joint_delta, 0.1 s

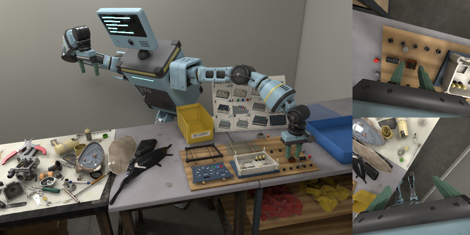R joints 149 40 -71 108 -57 115 -100, 393 -179 376, 0 0 -100, 0 -100 0, 110. L joints 35 105 -73 45 -22 63 -30, 145 861 45, -1 0 -100, 70 -71 -1, 36. Torso joints 327. Base. Camera 1243 1065 792, -70 -55 -46, -59 81 -7

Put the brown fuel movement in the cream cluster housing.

L498489501496498492500500
